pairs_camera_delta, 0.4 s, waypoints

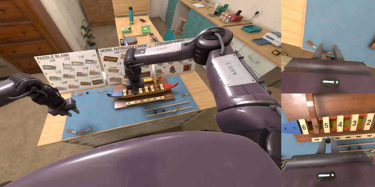R -35 -6 661, 0 55 84, 98 -17 11, 15. L -414 122 580, 0 54 84, 90 -36 24, 34. Base. Camera 681, 0 -54 -84

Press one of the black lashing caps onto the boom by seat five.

R: position x=-47 y=-27 z=+15 rotation rx=+0.4 ry=-0.1 rz=+0.7 grip=-15 | L: position x=+0 y=+0 z=+0 rotation rx=+0.1 ry=-0.1 rz=+0.0 | base forward=+0 left=+0 turn_left=+0.0
